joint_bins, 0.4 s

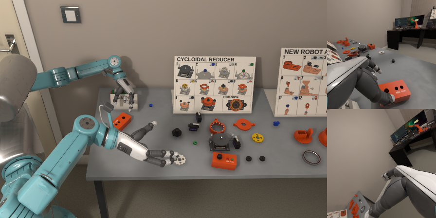R joints 30 129 16 133 -113 75 0, 487 -389 503, 97 8 -22, 4 -98 -20, 96, tips 15 -12 123, 21 106 124, 4 106 125. L joints 72 29 -41 54 98 -87 -29, 588 177 99, -45 -36 -82, -60 80 -2, 47, tips 15 -4 125, 15 -89 125, 7 -44 74. Torso joints 205. Base. Camera 172 -897 1216, 37 61 -70, 87 -49 4

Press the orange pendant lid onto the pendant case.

128 128 128 128 128 128 128 255 128 128 128 128 128 128 128 128 128 139 106 119 84 122 114 87 125 128 128 128 128 128 128 128 128 128 128 128 128 128
